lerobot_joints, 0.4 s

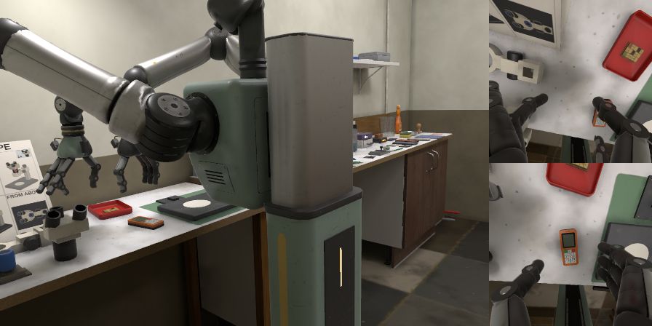R joints 132 -9 -116 93 -57 39 -89, 451 105 129, 1 -3 -100, 21 -98 4, 85, tips 0 -52 145, 23 50 147, 0 50 147, -23 51 147. L joints 131 39 -125 105 -74 27 -106, 524 246 135, 1 0 -100, 22 -97 0, 70, tips 0 44 144, 23 -103 129, 0 -43 145, -23 -103 129. Torso joints 581. Base. Camera -578 661 372, 70 -69 -17, -70 -71 -4
{"right_j1.pos": 131.6, "right_j2.pos": -9.5, "right_j3.pos": -116.0, "right_j4.pos": 92.5, "right_j5.pos": -56.6, "right_j6.pos": 39.4, "right_j7.pos": -88.7, "right_grip.pos": 67, "right_thumb_x.pos": 0.0, "right_thumb_y.pos": -51.9, "right_thumb_z.pos": 145.1, "right_index_x.pos": 23.0, "right_index_y.pos": 50.3, "right_index_z.pos": 146.8, "right_middle_x.pos": 0.0, "right_middle_y.pos": 50.5, "right_middle_z.pos": 147.1, "right_ring_x.pos": -23.0, "right_ring_y.pos": 50.6, "right_ring_z.pos": 147.0, "left_j1.pos": 130.7, "left_j2.pos": 38.5, "left_j3.pos": -125.2, "left_j4.pos": 105.1, "left_j5.pos": -74.4, "left_j6.pos": 27.3, "left_j7.pos": -106.3, "left_grip.pos": 55, "left_thumb_x.pos": 0.0, "left_thumb_y.pos": 44.4, "left_thumb_z.pos": 143.6, "left_index_x.pos": 23.0, "left_index_y.pos": -102.6, "left_index_z.pos": 129.1, "left_middle_x.pos": 0.0, "left_middle_y.pos": -43.0, "left_middle_z.pos": 144.9, "left_ring_x.pos": -23.0, "left_ring_y.pos": -102.6, "left_ring_z.pos": 129.2, "t1.pos": 581.1, "forward.pos": 0.0, "left.pos": 0.0, "turn_left.pos": 0.0}

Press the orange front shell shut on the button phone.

{"done": true}
